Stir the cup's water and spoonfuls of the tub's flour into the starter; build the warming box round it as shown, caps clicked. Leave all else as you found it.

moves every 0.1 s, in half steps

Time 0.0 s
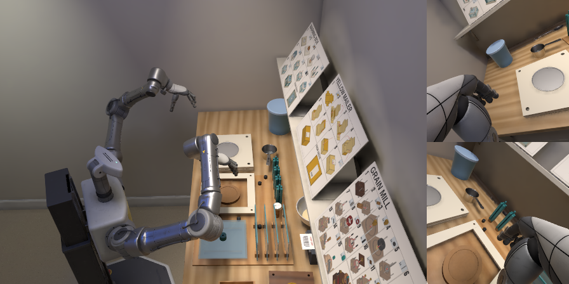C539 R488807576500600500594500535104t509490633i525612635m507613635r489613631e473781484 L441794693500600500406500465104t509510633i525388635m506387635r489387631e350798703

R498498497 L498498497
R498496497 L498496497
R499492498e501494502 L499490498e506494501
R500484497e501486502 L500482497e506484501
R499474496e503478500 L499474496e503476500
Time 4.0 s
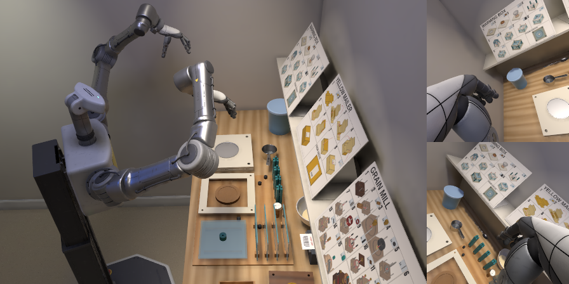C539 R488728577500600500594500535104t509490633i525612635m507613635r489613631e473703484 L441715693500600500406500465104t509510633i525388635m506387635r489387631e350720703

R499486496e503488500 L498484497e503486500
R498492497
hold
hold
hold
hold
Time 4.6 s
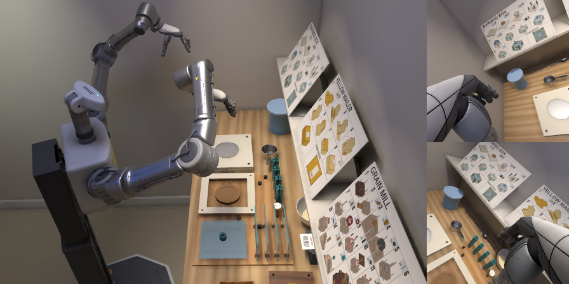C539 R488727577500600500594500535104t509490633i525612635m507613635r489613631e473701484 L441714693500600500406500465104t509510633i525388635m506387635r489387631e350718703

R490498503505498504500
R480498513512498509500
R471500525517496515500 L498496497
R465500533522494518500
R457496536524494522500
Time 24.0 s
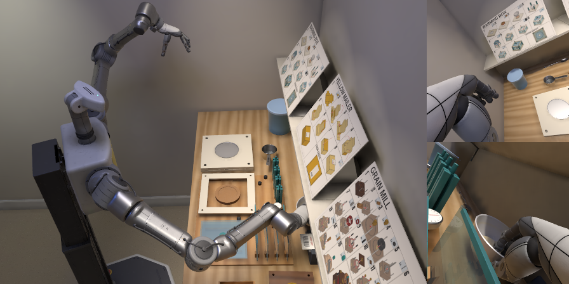C539 R575838530525594524567465566006t518544634i526566635m507566635r489543572e469791461 L441713693500600500406500465104t509510633i525388635m506387635r489387631e350718703

Rt500506498i499497499m500496498r500500499
Rt502517493i498491497m500490496r500500497
Rt503527486i497485495m499485493
Rt502524487r500500497
Rt502524486i498487495m499486493r500500497
Rt503527485i498485494m500485493r500500497
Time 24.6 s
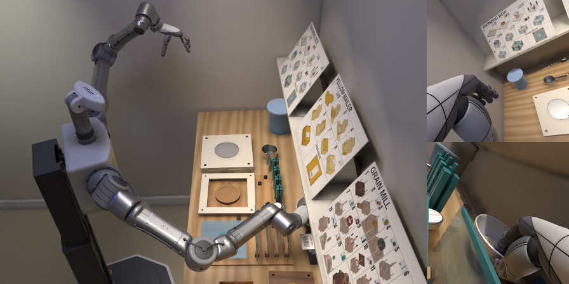C539 R575838531524594525567465566000t518549632i524563634m506563634r489543567e469791461 L441713693500600500406500465104t509510633i525388635m506387635r489387631e350718703

Rt503527485r500500497
Rt503528485m499485493r500501497
Rt503528485r500501497
Rt503528485r500501497
Rt503528485r500501497
Rt503528485
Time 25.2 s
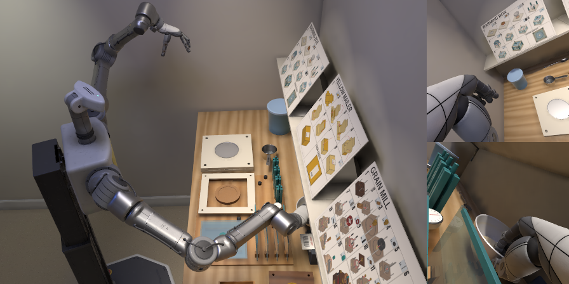C539 R575838530525594525567465566000t518549632i525563634m507563634r489545561e469791461 L441713693500600500406500465104t509510633i525388635m506387635r489387631e350718703

R498494497t502528485r500501499
Rt502528485r500502499
Rt502528485
Rt502528485
Rt502528485
R497490500t502527485
R497480500t502527485
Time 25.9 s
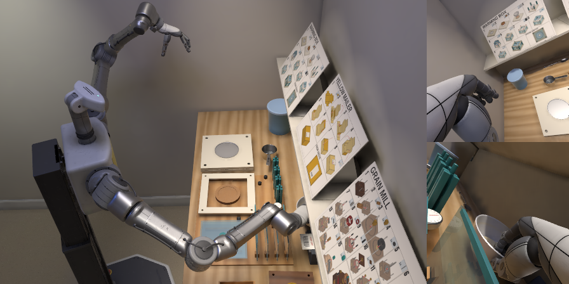C539 R575837530525594525567465566000t518549632i525563634m507563634r489547560e469791461 L441713693500600500406500465104t509510633i525388635m506387635r489387631e350718703

R496470498t502527485
R496464498t502527485
R497464500t502527485
R497470500t502526486
R499480498t502526486i498484493
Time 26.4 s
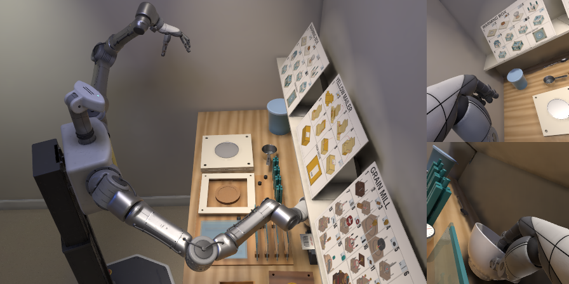C539 R575830530524594524567465566000t519550632i525564635m507562635r489547560e469788459 L441713693500600500406500465104t509510633i525388635m506387635r489387631e350718703

Rt501525486
R496494498t501525487
Rt501525487m499485492
Rt501525487
Rt501525487m498485492
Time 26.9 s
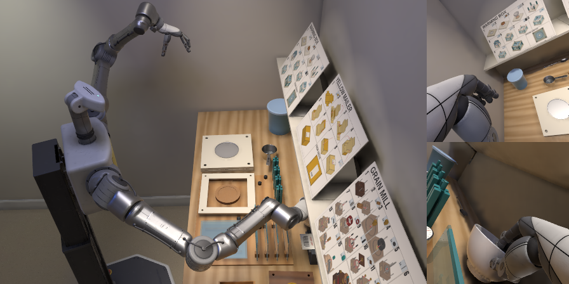C539 R575829530524594524567466566000t519550632i525564635m508563635r489547560e469787459 L441713693500600500406500465104t509510633i525388635m506387635r489387631e350718703

Rt501525487
Rt501525487
R497496500t501525487
Rt501525487
Rt501525487
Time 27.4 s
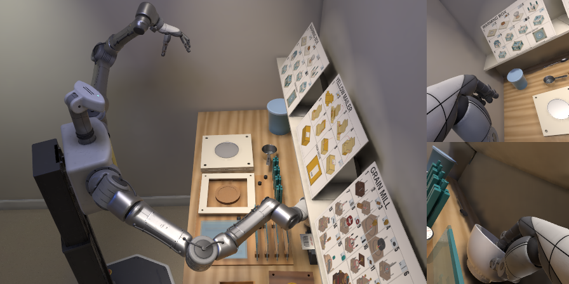C539 R575829530524594524567466566000t519550632i525564635m506563635r489547560e469787459 L441713693500600500406500465104t509510633i525388635m506387635r489387631e350718703

Rt501525487
Rt501525487
Rt501525487
Rt500524487
Rt500524487
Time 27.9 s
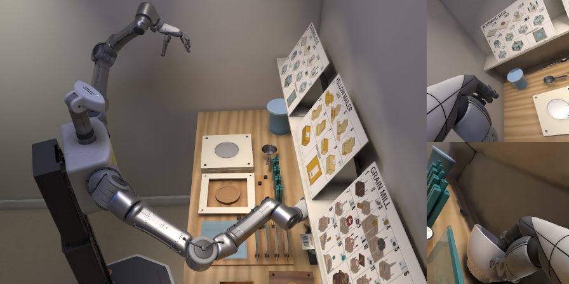C539 R575829530524594524567466566000t519550632i525564635m506563635r489547560e469787459 L441713693500600500406500465104t509510633i525388635m506387635r489387631e350718703

Rt500524487i498483493
Rt500524488
Rt500524488
Rt500524487
Rt500524487
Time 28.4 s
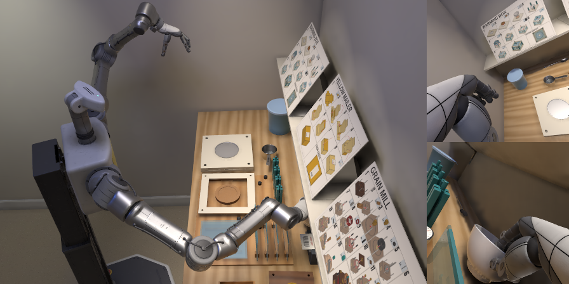C539 R575829530524594524567466566000t519550632i526564635m506562635r489547560e469787459 L441713693500600500406500465104t509510633i525388635m506387635r489387631e350718703

Rt500524487
Rt500524488
Rt500524488
Rt500524488
R496490498503500498500t500524488
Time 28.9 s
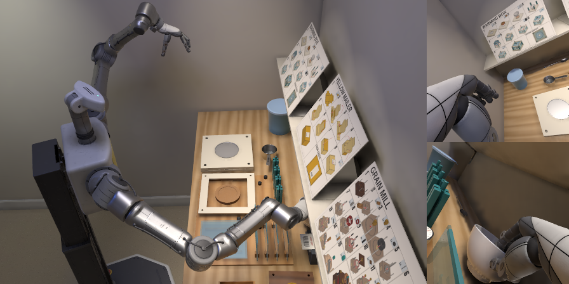C539 R575829530524594524567466566000t519549632i526564635m506562635r489547560e469787459 L441713693500600500406500465104t509510633i525388635m506387635r489387631e350718703

R496478498508500491500t500524488
R495466496515500486500t500524488
R495454496518500484500t500524488e487502480
R493448498520500480500t500524487m500484490
R493448498521500478500t499524488
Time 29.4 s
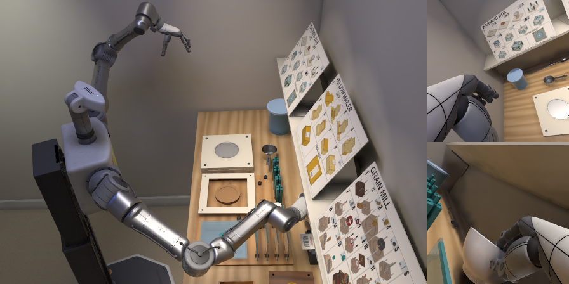C539 R575820530535587535562451561000t518549632i526564635m507563635r489547560e465788453 L441713693500600500406500465104t509510633i525388635m506387635r489387631e350718703

R492450496521500478500t499524488m499484491
R495452496520500480500t499524488
R496462498518500484500t500524488
R494472499513500487500t500524488m497484490
R494482499508500491500t500524488
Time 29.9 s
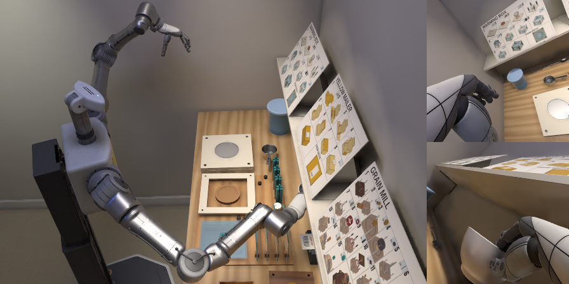C539 R575810530547575547553434553000t518549632i526564635m507563635r489547560e462791450 L441713693500600500406500465104t509510633i525388635m506387635r489387631e350718703

Rt500524488
Rt500524488
Rt500524488m501485491
Rt500524488
Rt500524488
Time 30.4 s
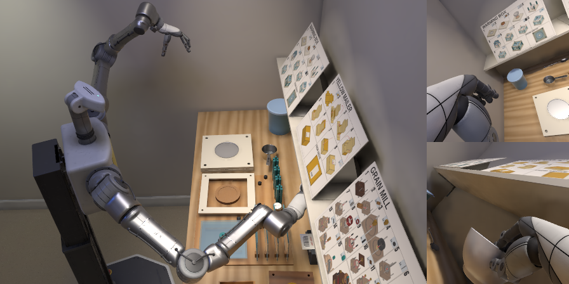C539 R575809530548574547553432552000t518549632i526564635m506563635r489547560e461791449 L441713693500600500406500465104t509510633i525388635m506387635r489387631e350718703

R494492502t500524488
R492492503503500498500t500524488
Rt500524488
Rt500524488
Rt500524488
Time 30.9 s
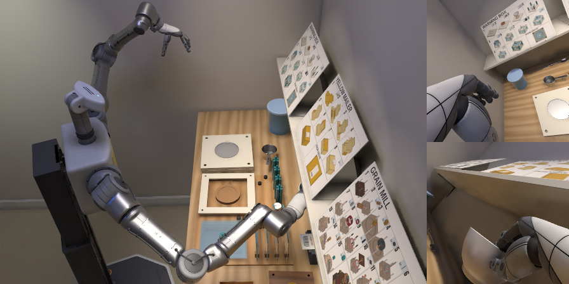C539 R575809530548573548552432551000t518549632i526564635m507563635r489547560e461792449 L441713693500600500406500465104t509510633i525388635m506387635r489387631e350718703

Rt500524488
Rt500524488
Rt500524488m499484491
Rt500524488
Rt500524489i496483493
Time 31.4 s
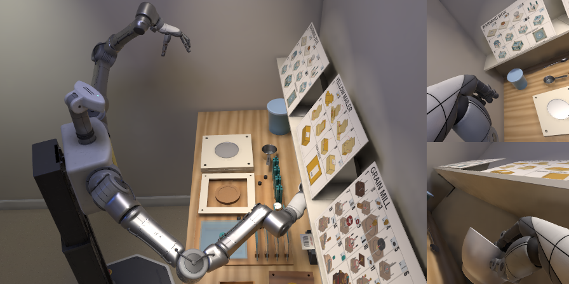C539 R575809530548573548552432551000t518549632i526564635m508563635r489547560e461792449 L441713693500600500406500465104t509510633i525388635m506387635r489387631e350718703

Rt500524489
Rt500524489
Rt500524488
Rt500524488
Rt500524488
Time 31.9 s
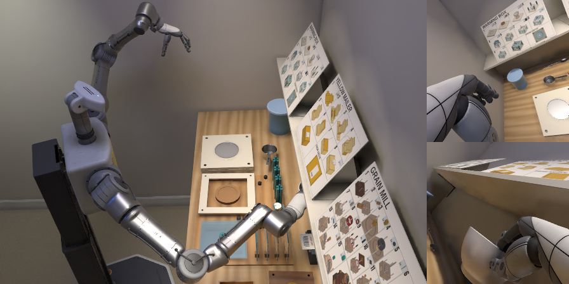C539 R575809530548573548552432551000t518549632i525564635m508563635r489547560e461792449 L441713693500600500406500465104t509510633i525388635m506387635r489387631e350718703

Rt500524488
Rt500524488
Rt500524488
Rt500524488
Rt500523488m497484490
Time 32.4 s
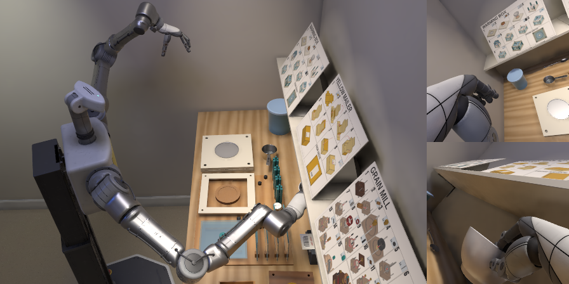C539 R575809530548573548552432551000t518549632i525564635m508563635r489547560e461792449 L441713693500600500406500465104t509510633i525388635m506387635r489387631e350718703

Rt500523488
R488488501503498498500t500523488
R473480501502496496500t500524489
R456468502502494496500t500524489m501486492
R438456502503492498500t500524489
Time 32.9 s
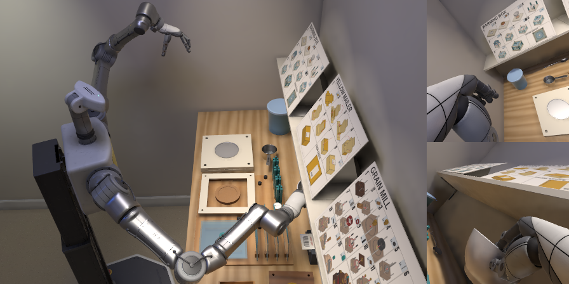C539 R570806531548573549551432553000t518548632i525564635m504561634r489547560e459791446 L441714693500600500406500465104t509510633i525388635m506387635r489387631e350718703

R427446506503490498500t500524488
R420442511503488498500t499524489
R421442519503486498500t499524488i498482492
R422444527503486498500t499524488
R424448536504486499500t499524489
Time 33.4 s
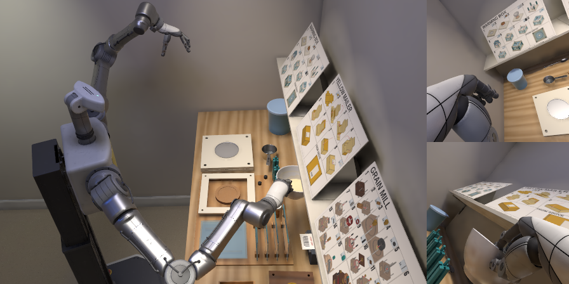C539 R552794534543572554545431556000t518548632i526564635m505561634r489547560e452789437 L441713693500600500406500465104t509510633i525388635m506387635r489387631e350718703

R427450546506484498500t499524489i497483493
R433454557505484496500t499524488
R440460567505484496500t499524488
R447468575506480498500t499524488
R454476581506478498500t499524488
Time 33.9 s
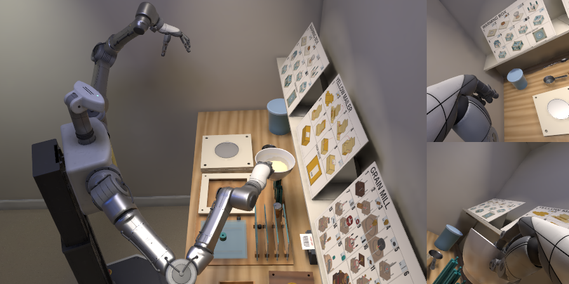C539 R533782551535570562535429561000t518548632i526563635m505562634r489547560e454790440 L441713693500600500406500465104t509510633i525388635m506387635r489387631e350718703

R459484585505478496500t499524489
R462490585505478496500t499524489
R466492587506478498500t499524489
R469492587506478498500t499524488
R470492589506480498500t499524488
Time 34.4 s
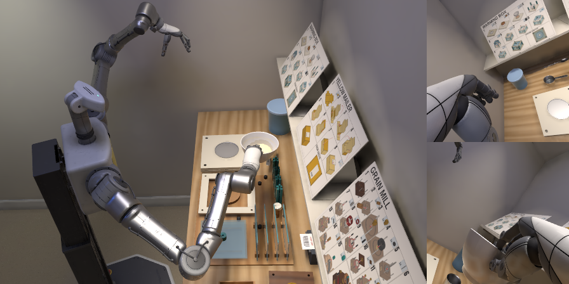C539 R524780576522569569521427565000t518547633i526563634m505562634r489547560e464789452 L441713693500600500406500465104t509510633i525388635m506387635r489387631e350718703

R472492591505480496500t499524488e540504571
R474494591505482496500t499524489
R473494589506484498500t499524489
R473496589506484498500t499524489
R473498589506486498500t499524489
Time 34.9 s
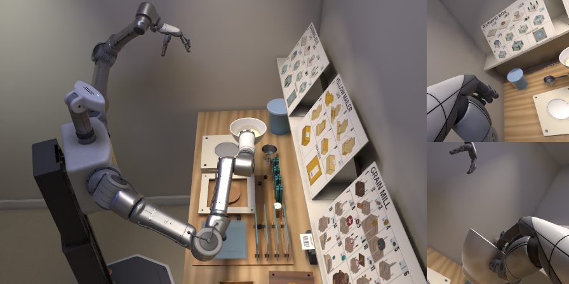C539 R517780601511567574509426566000t518547633i526563634m505562634r489547560e474790471 L441714693500600500406500465104t509510633i525388635m506387635r489387631e350718703

R473506589504486499500t499524489
R475514588504484499500t499524489
R477522584505484496500t499524489
R477530581505484496500t499524489
R477542574506482498500t498524489
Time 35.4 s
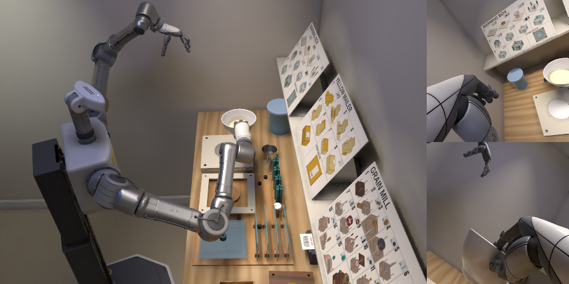C539 R511786626501566575498425566000t518547633i526563634m505562634r489547560e479790493 L441714693500600500406500465104t509510633i525388635m506387635r489387631e350718703

R477552568506482498500t498524489
R477564558504484499500t498524489
R477572546504484499500t498524489
R477578533504484499500t498524489
R477582523504486499500t498524489
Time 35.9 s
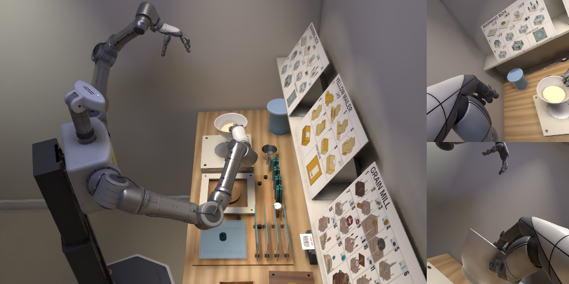C539 R505805642489564576487423563000t518547633i526563634m505562634r489547560e472802513 L441714694500600500406500465104t509510633i525388635m506387635r489387631e350718703

R480580513504490499500t498524489
R481572505503492500500t498524489
R484556499503494500500t498524489
R489538496503496500500t498524489
R494518495503496500500t498524489e497500512
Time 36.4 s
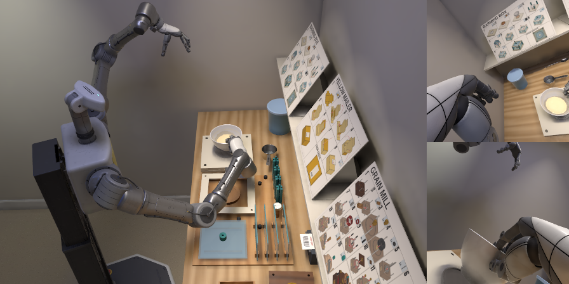C539 R500824645483563576482423561000t518547633i526563634m505562635r489547560e465810521 L441714693500600500406500465104t509510633i525388635m506387635r489387631e350718703

R495504496t498524489m500485491e502494509
Rt498524489i496483493e499496508
Rt498524488i496483492
Rt498524488
Rt498524489
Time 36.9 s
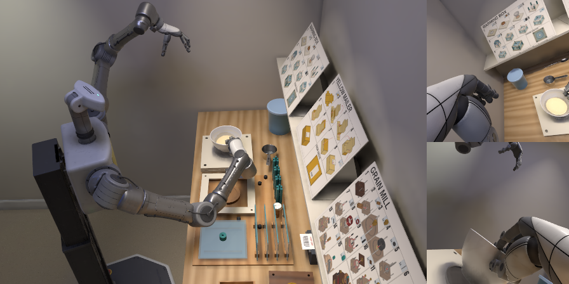C539 R500825645482563575481423560000t518547632i526563634m505562635r489547560e466810521 L441714693500600500406500465104t509510633i525388635m506387635r489387631e350718703

Rt498524489
R501494492t498524489
R500494490504500502500t498524489
Rt498524489
Rt498524489
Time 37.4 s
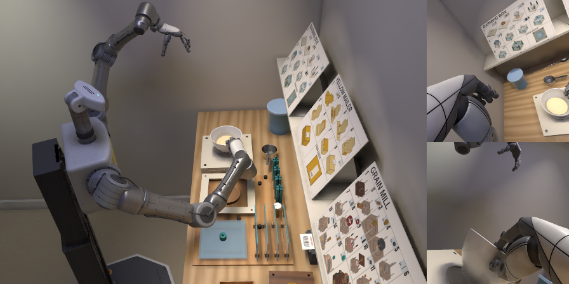C539 R500825644482563576482422560000t518547633i526563634m505561634r489547560e466810521 L441714693500600500406500465104t509510633i525388635m506387635r489387631e350718703

Rt498524489
Rt497524489
Rt497524489
Rt497524489
Rt497524489
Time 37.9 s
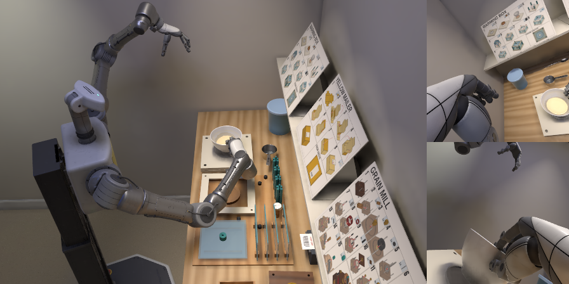C539 R500825644482563576482422560000t518547633i526563634m505561634r489547560e466810521 L441714693500600500406500465104t509510633i525388635m506387635r489387631e350718703

Rt497524489
Rt497524489
Rt497524489
Rt497524489
Rt497524489
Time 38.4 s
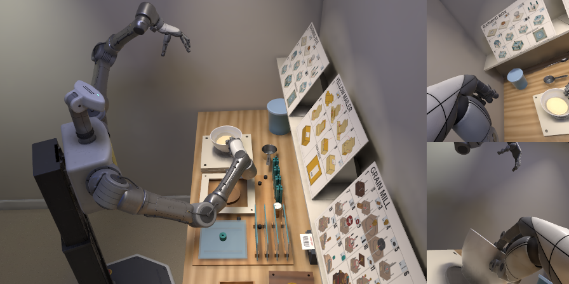C539 R500825644482563576482422560000t518547633i526563634m505561634r489547560e466810521 L441714693500600500406500465104t509510633i525388635m506387635r489387631e350718703

R499496496t497524489
R498506497t497524489
R497516500t497524489m501485490
R497520500504500502500t497524489
R496516498t497524489m500485491
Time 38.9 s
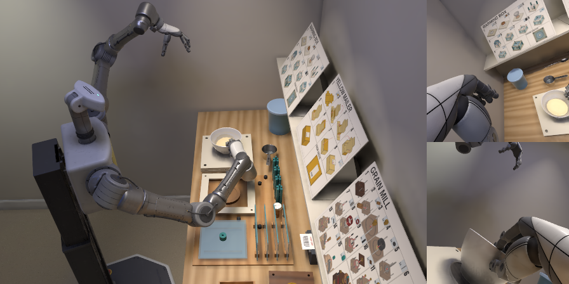C539 R500829644482562576482422560000t518547633i526562634m508561634r489547560e464811523 L441714693500600500406500465104t509510633i525388635m506387635r489387631e350718703

R496508495t497524489m498487492
R498502497500500500500t497521491i497485494m498489494
Rt498509497i499494498m500495498
R498498497t500499500i500499500m501500500
Ri500500499
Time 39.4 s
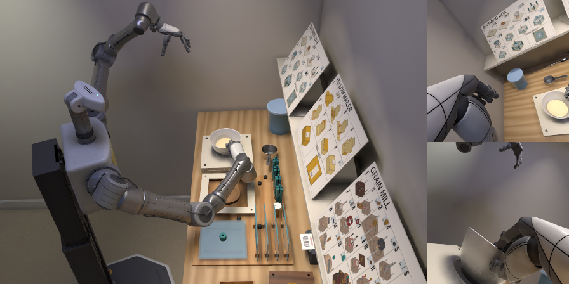C539 R500830644482563576482422560001t518547633i526564635m508563635r489547560e464811523 L441713693500600500406500465104t509510633i525388635m506387635r489387631e350718703

Rt500499500i500500499m500500499
Rt500499500i500500499m500500499
Rt500497500i500501500m500502499
Rt498491500i500506500m500506499r500499502
Rt497483501i500512501m500510500r500498506
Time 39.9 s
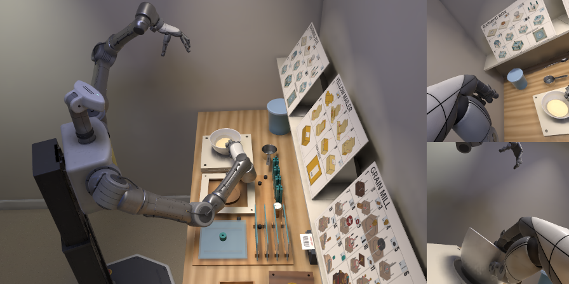C539 R500830644481562576482422560005t518544633i526566634m508565635r489547560e464811523 L441714693500600500406500465104t509510633i525388635m506387635r489387631e350718703

Rt497482501i499515501m499512501r500497507
Rt498486501i499512501m499509501r500498507
Ri500505500r500499505
Rm499502500r500500504
Ri500498500
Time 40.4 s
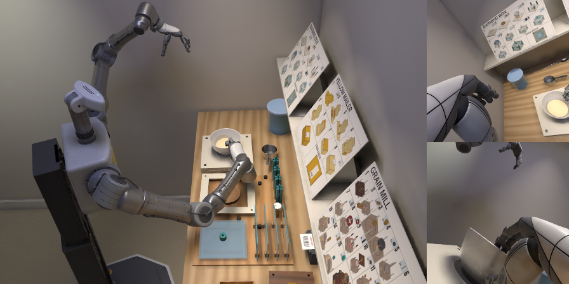C539 R500830644481562576482422560040t514524634i526581635m507578635r489544570e464812523 L441714693500600500406500465104t509510633i525388635m506387635r489387631e350718703

Ri500498500r500500501
Ri500498500
hold
hold
hold
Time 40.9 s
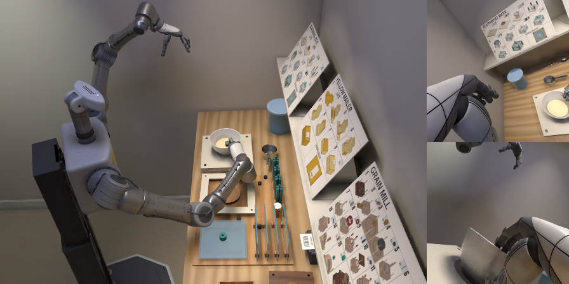C539 R500830644481562576482422560040t514523634i526579635m507579635r489544571e464812523 L441714693500600500406500465104t509510633i525388635m506387635r489387631e350718703

Lr500505501
Lr499529498
Li501500500r499563474
Lr501562447
Lr504536447
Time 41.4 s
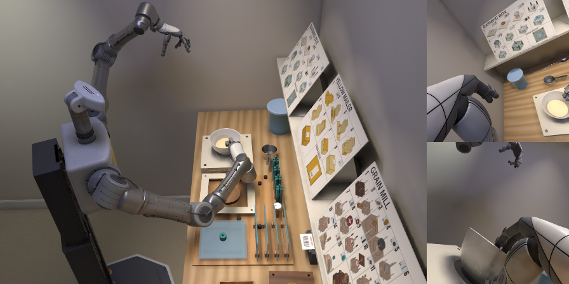C539 R500830644481562576482422560040t514523634i526579635m507579635r489544571e464811523 L441714693500600500406500465104t509510633i526388635m506387635r487448607e350718703

Lr503509468
Lr500501490
Lr500500495
R499492493 L504502495
R501478484 L514514489502500499500
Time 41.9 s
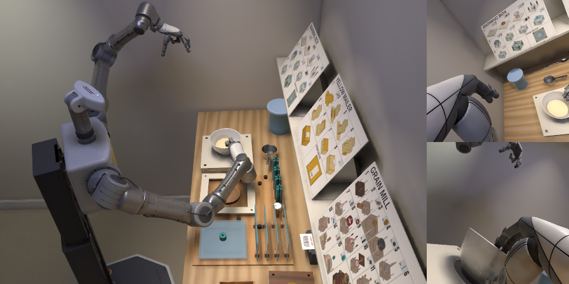C539 R500830644481562576482422560040t514523634i526579635m507579635r489544571e464811523 L441714693500600500406500465104t509510633i526388635m506387635r489456573e350718703

R505460474 L529528482504502499500r500500499
R510440464497500500500 L546542477504502499500
R515426461491502502500e538462455 L558554473504502499500
R520416464478504504500 L567562468507502499500
R521416461469508506500 L571568468509502498500
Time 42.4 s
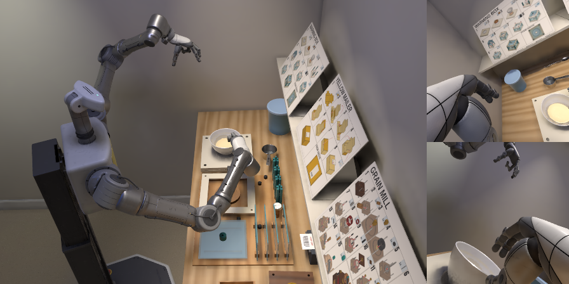C539 R504814636482569570484427567040t514523634i526579635m507579635r489544571e472803511 L455727688500600504406501466104t509510633i526388635m506387635r489456572e359723704

R516420452472518506500 L571570468508504497500
R507426441474524505500 L568570467508504497500
R500432434475528504500 L569568464508502497500
R496436432478530504500 L571568465508502497500
R494440434481530505500 L573570466507504499500
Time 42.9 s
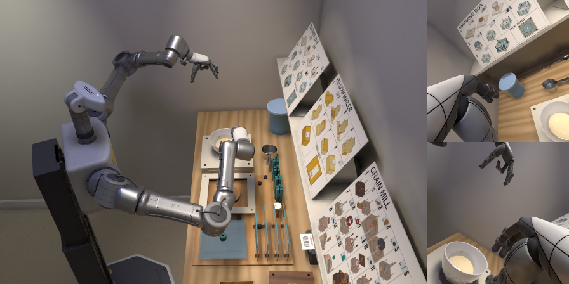C539 R506795619492584554505446584040t514523634i526579635m507579635r489544571e482781489 L475746680502599511405505469104t509510633i526388635m506387635r489456572e376732704

R494442434480530503500 L572570469507504499500
R493442432478530502500 L572570469508502497500e566538481
R494442431478530502500 L572570469508502497500
R494444431478530504500 L569570469508504497500
R492444431477530503500 L571572468508504497500
